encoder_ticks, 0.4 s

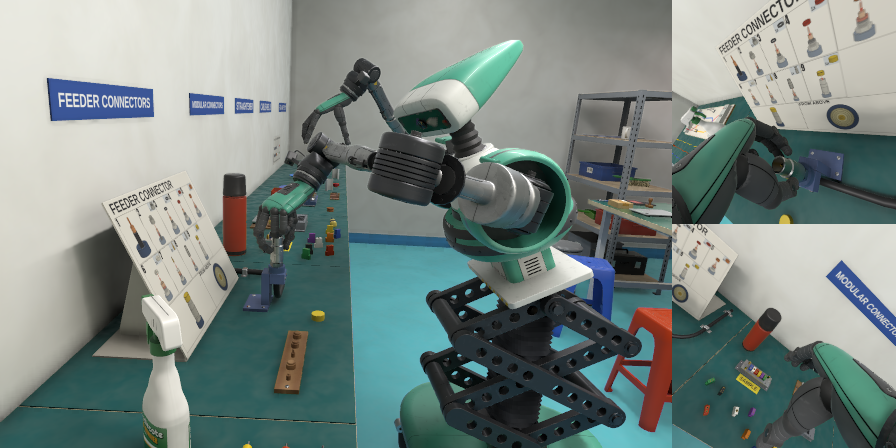R joints 148 81 -73 120 -84 101 -140, 466 -305 988, -1 1 -100, 100 0 -1, 96, tips 15 -12 123, 21 106 124, 4 106 125, -13 107 122, -28 104 102. L joints 133 36 -97 114 68 -103 110, 576 110 797, 2 2 -100, -80 -60 -2, 29, tips 14 -25 124, 23 -69 125, 7 -69 125, -10 -40 66, -21 -40 59. Torso joints 46. Camera 519 1041 1075, -7 -97 -24, -100 6 5
3729,2969,1222,3419,1094,3199,459,96,15,-12,123,21,106,124,4,106,125,-13,107,122,-28,104,102,3557,2457,949,3340,2825,882,3300,29,14,-25,124,23,-69,125,7,-69,125,-10,-40,66,-21,-40,59,46

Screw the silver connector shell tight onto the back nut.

3728,2969,1222,3419,1094,3199,459,96,15,-12,123,21,106,124,4,106,125,-13,107,122,-28,104,102,3556,2455,949,3339,2827,877,3302,26,15,-28,124,23,-66,125,6,-65,125,-10,-40,66,-21,-40,59,46
